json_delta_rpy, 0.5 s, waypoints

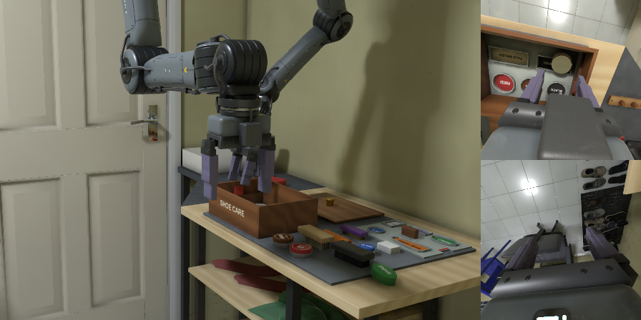R 472 -230 285, 0 0 -100, 0 100 0, 94. L -200 170 120, 0 -26 -97, -100 0 0, 63. Base. Camera 1313 -727 528, -84 50 -20, 51 86 2

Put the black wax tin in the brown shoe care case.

{"left": {"position": {"x": -0.6, "y": -20.4, "z": -74.6}, "rotation": {"roll": -1.0, "pitch": 0.3, "yaw": 0.0}}}
